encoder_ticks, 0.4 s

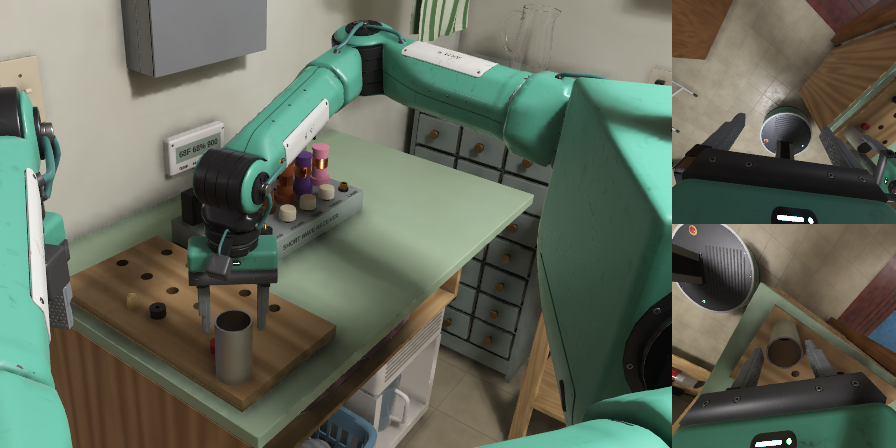R joints 92 39 -102 113 -93 79 -33, 513 -143 1015, 0 0 -100, 96 29 0, 62. L joints 92 31 -80 91 -88 101 -120, 623 136 1165, 0 0 -100, 0 -100 0, 110. Torso joints 725. Base. Camera 310 555 1572, 9 -87 -49, -99 -14 6
3096,2494,883,3336,992,2948,1677,62,3093,2403,1140,3084,1045,3199,685,110,725,0,0,2048

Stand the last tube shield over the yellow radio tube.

3081,2492,876,3332,975,2937,1679,62,3093,2403,1140,3084,1045,3199,685,110,725,0,0,2048
